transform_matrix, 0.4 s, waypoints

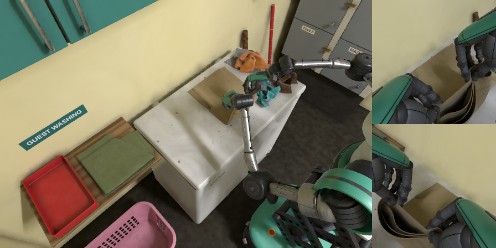R 587 -63 1004, -6 25 -97, 97 25 1, 0, tips 14 48 121, 24 55 127, 3 58 126, -12 57 120, -28 51 110. L 586 41 1004, -6 -26 -96, -96 27 -1, 0, tips 16 -49 120, 26 -56 126, 5 -56 126, -12 -54 120, -28 -51 109. Base. Camera 197 675 1906, 44 -36 -83, -68 -73 -4
right matrix: -0.248 0.967 -0.058 0.587 0.935 0.254 0.246 -0.063 0.253 0.007 -0.968 1.004; gripper: 0.000; thumb: 0.014 0.048 0.121; index: 0.024 0.055 0.127; middle: 0.003 0.058 0.126; ring: -0.012 0.057 0.120; little: -0.028 0.051 0.110
left matrix: -0.258 -0.964 -0.063 0.586 -0.927 0.265 -0.264 0.041 0.271 -0.010 -0.963 1.004; gripper: 0.000; thumb: 0.016 -0.049 0.120; index: 0.026 -0.056 0.126; middle: 0.005 -0.056 0.126; ring: -0.012 -0.054 0.120; little: -0.028 -0.051 0.109
base: 0.000 0.000 0.000

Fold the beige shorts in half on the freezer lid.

right matrix: -0.245 0.967 -0.068 0.594 0.938 0.254 0.237 -0.067 0.247 -0.006 -0.969 1.012; thumb: 0.019 0.072 0.108; index: 0.019 0.033 0.116; middle: 0.005 0.047 0.121
left matrix: -0.256 -0.964 -0.067 0.595 -0.929 0.265 -0.259 0.043 0.267 -0.004 -0.964 1.012; thumb: 0.019 -0.071 0.108; index: 0.020 -0.036 0.117; middle: 0.005 -0.046 0.120
